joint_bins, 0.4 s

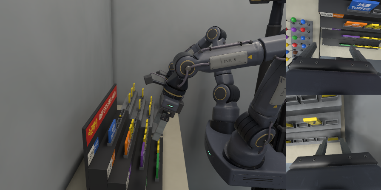R joints 46 13 8 108 -7 31 -37, 403 -468 98, 34 0 -94, 0 -100 0, 42. L joints 19 -3 12 102 -18 59 -5, 424 332 274, 34 0 -94, 0 -100 0, 107. Torso joints 473. Base. Camera 421 1008 620, 7 -94 -33, -100 -8 2

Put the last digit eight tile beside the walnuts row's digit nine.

127 135 127 128 126 121 130 97 128 128 128 128 128 128 128 248 128 128 128 128
